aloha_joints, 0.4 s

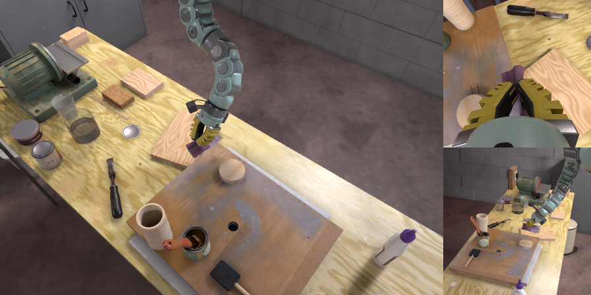R joints -99 -13 10 28 -21 -26 -79, 402 115 128, 58 16 -80, 26 -96 0, 1. Torso joints 922. Camera 571 688 872, -23 -55 -80, -92 40 -1
[-1.723, -0.224, 0.176, 0.496, -0.372, -0.455, -1.376, 0.01, 0.922]

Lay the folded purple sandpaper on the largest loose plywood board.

[-1.648, -0.253, 0.107, 0.438, -0.576, -0.387, -1.145, 0.02, 0.922]
